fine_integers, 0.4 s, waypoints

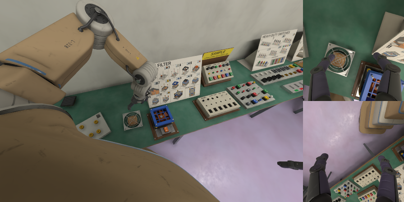R 271 -364 311, 0 0 -100, 0 100 0, 126, tips 0 -74 146, 0 74 147. L 347 274 112, 12 28 -95, 89 -45 -2, 101, tips 0 60 147, 0 -57 148. Base. Head 28 55. Camera 80 33 648, 50 27 -82, 47 -88 0
27077,-36423,31150,-7,31412,75,12610,0,-7441,14611,0,7367,14673,34703,27407,11197,-25079,-15401,-3750,10082,0,6007,14669,0,-5735,14814,0,0,0,4903,9595

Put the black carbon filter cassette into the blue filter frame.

27086,-36425,31215,-9,31403,48,12610,0,-7436,14613,0,7360,14675,32833,39414,10724,-22706,-18058,-3267,9271,0,5791,14633,0,-5624,14699,-1,-3,-3,4895,9587
